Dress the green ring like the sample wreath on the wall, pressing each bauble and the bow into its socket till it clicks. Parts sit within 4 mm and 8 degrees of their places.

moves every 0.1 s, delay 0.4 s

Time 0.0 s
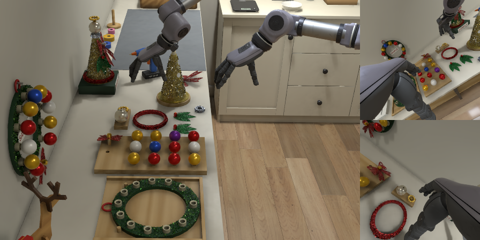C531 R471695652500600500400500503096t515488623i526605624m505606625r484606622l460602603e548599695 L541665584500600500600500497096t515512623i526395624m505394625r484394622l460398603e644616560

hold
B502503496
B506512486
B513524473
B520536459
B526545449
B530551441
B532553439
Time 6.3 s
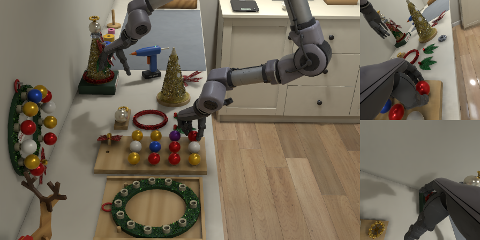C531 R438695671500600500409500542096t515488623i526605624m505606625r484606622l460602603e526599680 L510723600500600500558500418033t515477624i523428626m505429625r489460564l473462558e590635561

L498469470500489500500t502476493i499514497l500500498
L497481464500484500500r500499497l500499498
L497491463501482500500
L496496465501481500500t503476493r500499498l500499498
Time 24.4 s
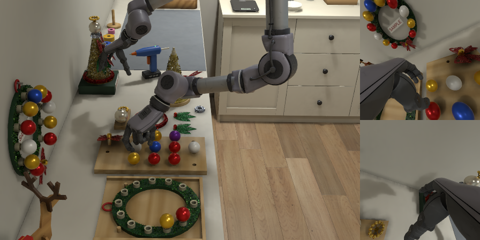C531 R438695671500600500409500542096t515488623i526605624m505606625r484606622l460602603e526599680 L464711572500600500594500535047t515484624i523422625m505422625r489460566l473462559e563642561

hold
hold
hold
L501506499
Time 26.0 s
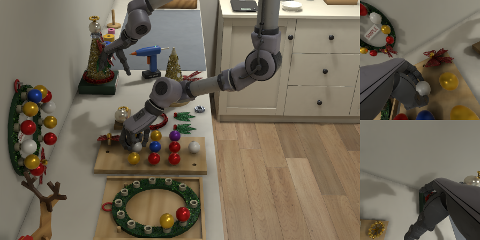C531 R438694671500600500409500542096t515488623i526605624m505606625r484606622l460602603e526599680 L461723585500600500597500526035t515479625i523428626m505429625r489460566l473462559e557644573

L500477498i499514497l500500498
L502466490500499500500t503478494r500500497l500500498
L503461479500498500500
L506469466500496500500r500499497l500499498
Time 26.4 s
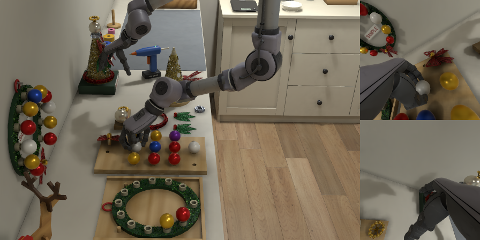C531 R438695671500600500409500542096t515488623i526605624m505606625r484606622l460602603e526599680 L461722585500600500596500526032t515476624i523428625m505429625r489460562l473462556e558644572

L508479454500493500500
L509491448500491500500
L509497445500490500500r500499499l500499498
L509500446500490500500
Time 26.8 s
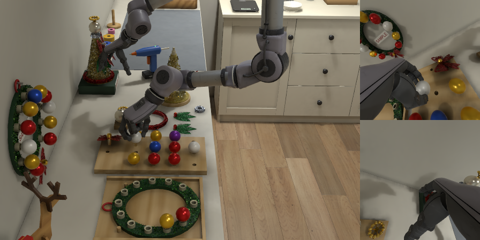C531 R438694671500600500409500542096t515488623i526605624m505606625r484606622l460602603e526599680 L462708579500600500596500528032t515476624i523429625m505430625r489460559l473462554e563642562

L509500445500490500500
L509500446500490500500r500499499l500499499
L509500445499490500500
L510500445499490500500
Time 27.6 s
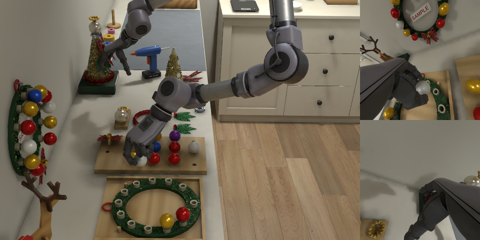C531 R438695671500600500409500542096t515488623i526605624m505606625r484606622l460602603e526599680 L468704533500600500584500554032t515476624i523429625m505430625r488457556l472460551e562622524

L510504447500491500500
L508514453500495500500
L506524463500497500500
L504527479
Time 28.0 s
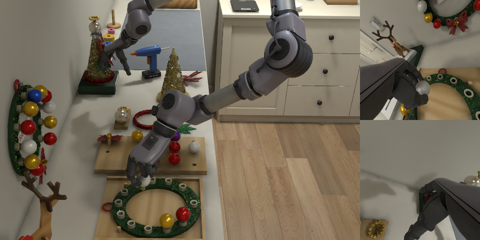C531 R438695671500600500409500542096t515488623i526605624m505606625r484606622l460602603e526599680 L471704510500600500576500565032t515476624i523429625m505430625r488457556l472460550e558611513

L502523492
L500514499
hold
hold
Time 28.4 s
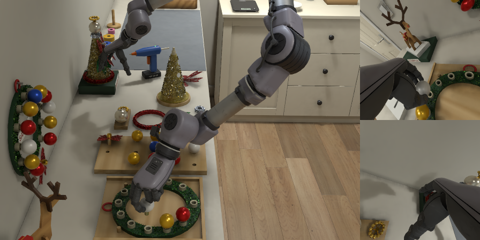C531 R438695671500600500409500542096t515488623i526605624m505606625r484606622l460602603e526599680 L473711491500600501570499571032t515476624i523429625m505430625r488457556l472460550e555614516

hold
hold
hold
L501501501
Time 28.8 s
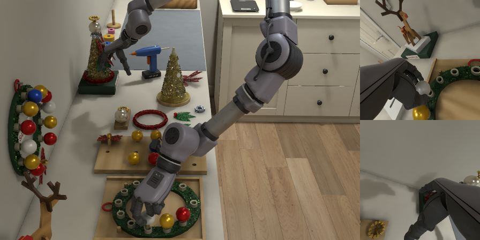C531 R438694671500600500409500542096t515488623i526605624m505606625r484606622l460602603e526599680 L473716490500600500570500571032t515476624i523429625m505430625r488457556l472460550e555618519

L501502502
L501504502
L500505501
L500506500
L500506500
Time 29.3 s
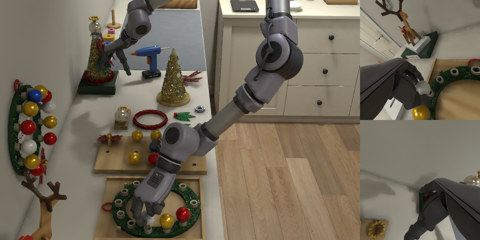C531 R438695671500600500409500542096t515488623i526605624m505606625r484606622l460602603e526599680 L474716491500600500570500571032t515476624i523429625m505430625r488457556l472460550e555618519

L500506500
L500506500
L500505500
L500506500
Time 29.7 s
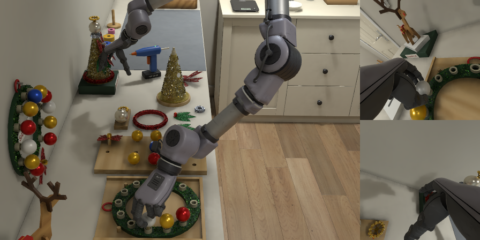C531 R438695671500600500409500542096t515488623i526605624m505606625r484606622l460602603e526599680 L474719491500600500570500571032t515476624i523429625m505430625r488457556l472460550e554620521

L501507500
L501500501
hold
hold
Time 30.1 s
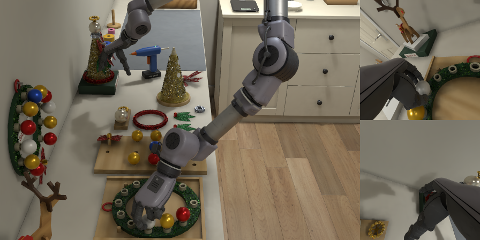C531 R438694671500600500409500542096t515488623i526605624m505606625r484606622l460602603e526599680 L473720491500600500570500571032t515477624i523429625m505430625r488457556l472460550e553622523

hold
hold
hold
L501500501
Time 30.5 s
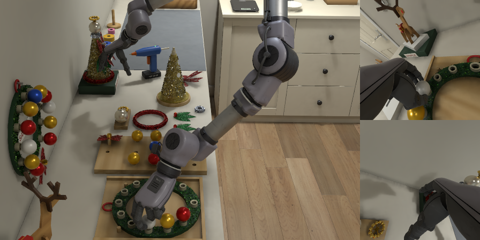C531 R438695671500600500409500542096t515488623i526605624m505606625r484606622l460602603e526599680 L474720491500600500570500571032t515477624i523429625m505430625r488457556l472460550e554621523

L501499501
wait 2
Lt503483496i499510498m500508498
L499501500t501494499i500504499m500503499
L499500500t500501500i500499500m500499500
L500496501
L501487501t500501500i500499500m500499500
L501477505t500501500
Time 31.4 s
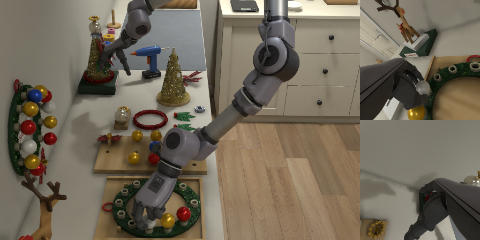C531 R438695671500600500409500542096t515488623i526605624m505606625r484606622l460602603e526599680 L474720491500600500570500571033t515476624i523428626m505429625r488457556l472460550e554621523

L503474518t500503500i500497500m500497500r500500501l500500501
L507478533t500507500i501495500m500494500r500501505l500501504
L510488544l500501505
L510498548r500501505
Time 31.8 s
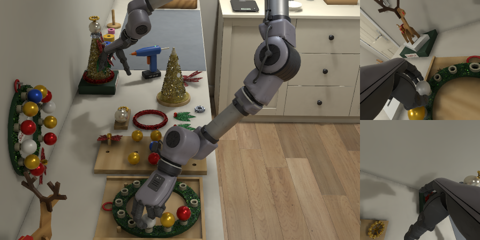C531 R438695671500600500409500542096t515488623i526605624m505606625r484606622l460602603e526599680 L474716492500600500570500571036t515478624i523427626m505428625r488457556l472460550e556617518

L511503552r500501505l500501504
L510503551r500501505l500501504
L511503551r500501504l500501503
L510503550l500501502
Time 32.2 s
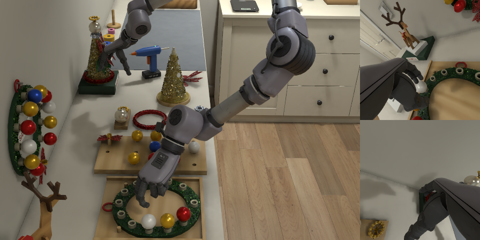C531 R438695671500600500409500542096t515488623i526605624m505606625r484606622l460602603e526599680 L477709506500600500570500571047t515484624i523422626m505422625r488458560l473461555e563614516

L510503552
L510503551
L511503551
L511503549
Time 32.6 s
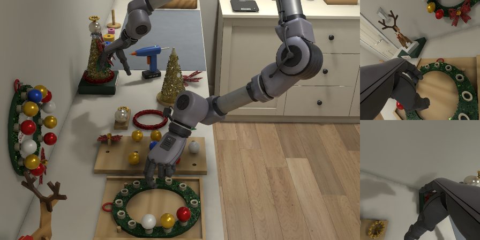C531 R438694671500600500409500542096t515488623i526605624m505606625r484606622l460602603e526599680 L483710527500600500570500571048t515485624i523422626m505422625r489460566l473462559e572624528

L510502548
L509502545
L507502534
L505502522
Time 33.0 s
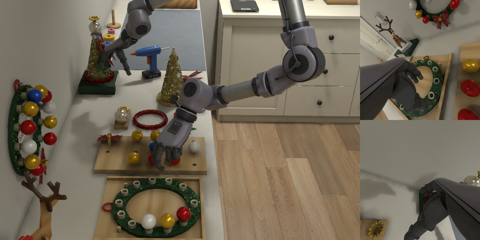C531 R438695671500600500409500542096t515488623i526605624m505606625r484606622l460602603e526599680 L488711549500600500570500571048t515485624i523422626m505422625r489460566l473463559e580633547

L502501511
hold
hold
hold
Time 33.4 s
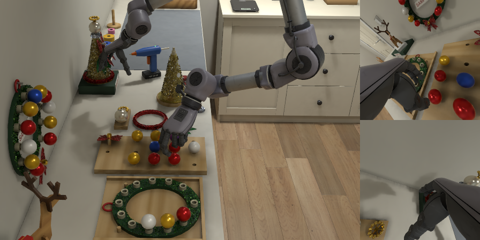C531 R438695671500600500409500542096t515488623i526605624m505606625r484606622l460602603e526599680 L492712565500600500570500571048t515485624i523422626m505422625r489460566l473463559e585637562

hold
hold
L500507500
L500514500
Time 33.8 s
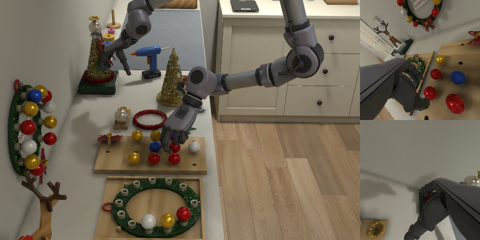C531 R438695671500600500409500542096t515488623i526605624m505606625r484606622l460602603e526599680 L493712567500600500570500571048t515485624i523422626m505422625r489460566l473463559e585637563

L501520500
L501523500t500498500i500502500m500502500
L500520500t500495500i499506500m500505500
L499514500t500491500i499509500m500509500
L500507500t500489500i499506500m500507500
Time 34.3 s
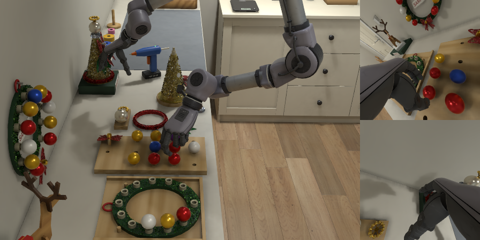C531 R438695671500600500409500542096t515488623i526605624m505606625r484606622l460602603e526599680 L493716567500600500570500571048t515485624i523422626m505422625r489460566l473463559e583638564

Lt500497500i499506500m500505500
Li500503499m500502499
Lt501489498i499508498m500506498r500500498l500500498
L500499500t502478494i499511497m500509496r500500497
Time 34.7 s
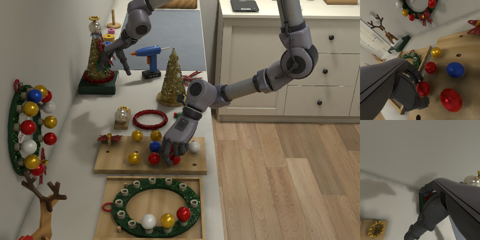C531 R438694671500600500409500542096t515488623i526605624m505606625r484606622l460602603e526599680 L493723567500600500570500571036t515479624i523428626m505428625r489460566l473463559e581639565

L500496500t503475493i499512497m500510496l500500497
L500488500t503475493i499513497m500511497r500500497
L500479498m500511497r500500497l500500498
L497468492l500500498
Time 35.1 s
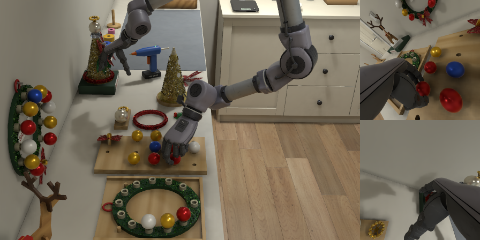C531 R438695671500600500409500542096t515488623i526605624m505606625r484606622l460602603e526599680 L493723567500600500570500571034t514479624i523430625m505431625r489460565l473463558e581639565

L494462484r500500497l500500498
L489466472
L485478461r500499497l500499498
L482488453
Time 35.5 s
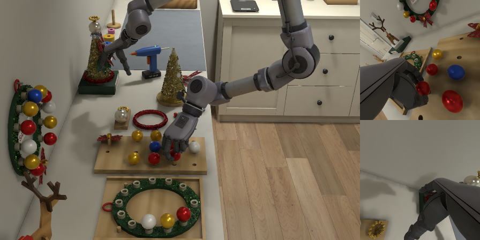C531 R438695671500600500409500542096t515488623i526605624m505606625r484606622l460602603e526599680 L493717566500600500570500571032t514478624i523430625m505431625r489460561l473463556e584637562

L481495451
L481499450r500499498l500499498
L481500450
L481500452
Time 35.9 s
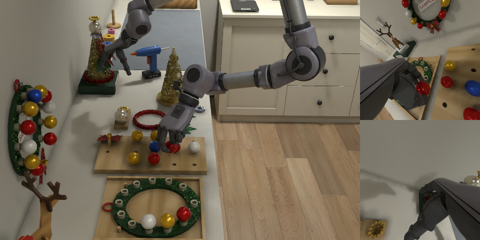C531 R438695671500600500409500542096t515488623i526605624m505606625r484606622l460602603e526599680 L487705554500600501570500571032t514478624i523430625m505431625r488459558l473462553e578632544

L481500451
L482499451499500500500
L482500451
L481502452
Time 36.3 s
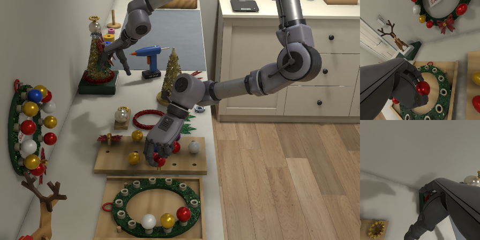C531 R438695671500600500409500542096t515488623i526605624m505606625r484606622l460602603e526599680 L478704533500600501570500571032t514478624i523430625m505431625r488458556l472461551e567623525

L481505453
L485515460
L488525468
L494527483
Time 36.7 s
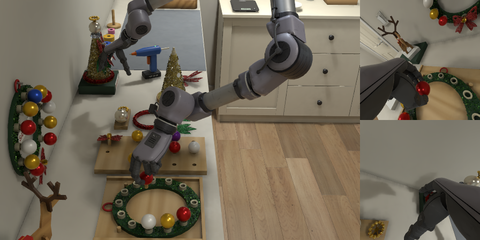C531 R438695671500600500409500542096t515488623i526605624m505606625r484606622l460602603e526599680 L469704512500600500570500571032t514478624i523430625m505431625r488458556l472461551e556615517

L498522494
L500513500
hold
hold
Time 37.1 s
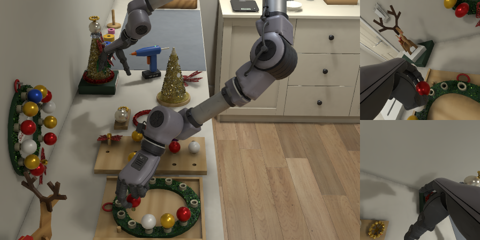C531 R438695671500600500409500542096t515488623i526605624m505606625r484606622l460602603e526599680 L463712496500600501570500571032t514478624i523430625m505431625r488458556l472461551e549620522

hold
hold
hold
L501500501
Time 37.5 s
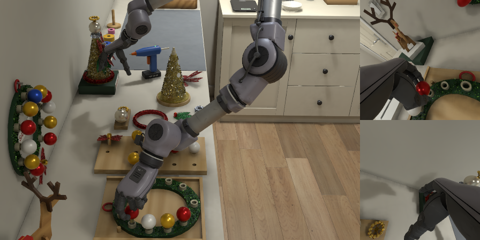C531 R438694671500600500409500542096t515488623i526605624m505606625r484606622l460602603e526599680 L462716496500600500570500571032t514478624i523430625m505431625r488458556l472461551e547623525

hold
hold
hold
L500501500
L499502500
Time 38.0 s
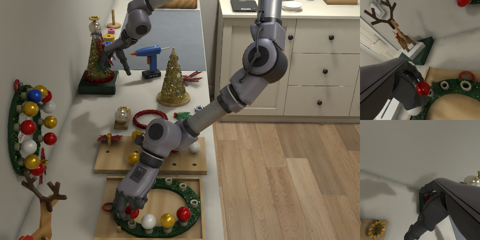C531 R438695671500600500409500542096t515488623i526605624m505606625r484606622l460602603e526599680 L463716496500600500570500571032t514478624i523430625m505431625r488458556l472461551e548623525

L499503500
L499504500
L499505500
L500505500
L500506500
L500506500
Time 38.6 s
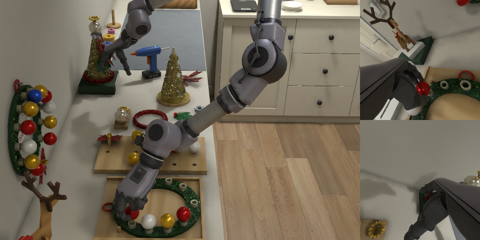C531 R438694671500600500409500542096t515488623i526605624m505606625r484606622l460602603e526599680 L462717496500600500570500571032t514478624i523430625m505431625r488458556l472461551e547624526

L500506500
L500506500
L501507500
L500500500
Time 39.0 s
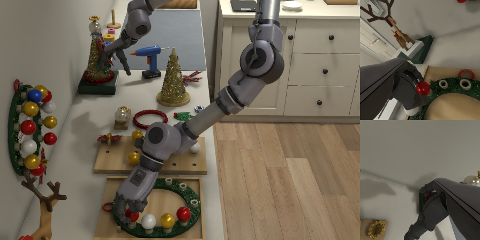C531 R438695671500600500409500542096t515488623i526605624m505606625r484606622l460602603e526599680 L462719496500600500570500571032t514478624i523430625m505431625r488458556l472461551e546626528

L501500501
hold
hold
hold
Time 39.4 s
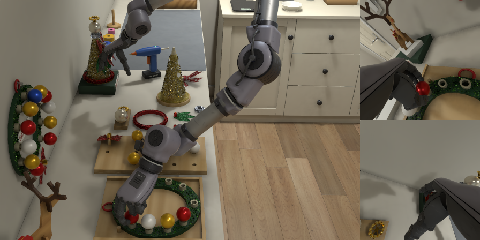C531 R438694671500600500409500542096t515488623i526605624m505606625r484606622l460602603e526599680 L462720496500600500570500571032t514478624i523430625m505431625r488458556l472461551e545626529

hold
L501499501
hold
L500499501
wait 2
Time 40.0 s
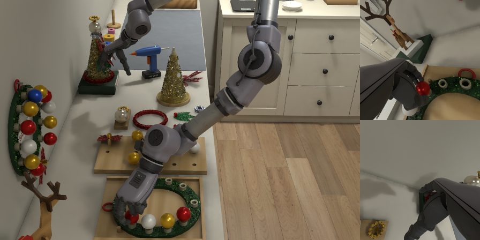C531 R438694671500600500409500542096t515488623i526605624m505606625r484606622l460602603e526599680 L462720496500600500570500571032t514478624i523430625m505431625r488458556l472461551e545626529

hold
L501501500t502488497i499507498m500506498l500499500
Lt500499500i500501500m500501500l500500499
L500500501t500501500i500499500m500499500l500501500
L500496501l500501500
L500486502t500501500i500499500m500499500
L500476505
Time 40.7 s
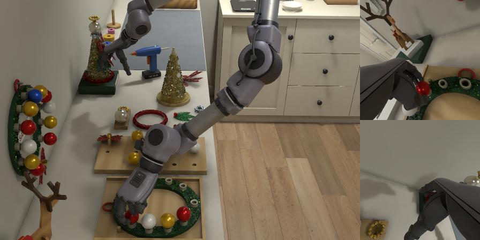C531 R438694671500600500409500542096t515488623i526605624m505606625r484606622l460602603e526599680 L462720496500600500570500571033t514478624i523429626m505430626r488458556l472460551e546626529

L499474521500503500500t500505500i500496500m500495500r500500501l500500501
L498479538500505500500t500506500i501494499m500493499r500501505l500501504
L497489549501508500500t501505500r500502507l500501506
L496498553501512500500i500497500r500502507l500500506
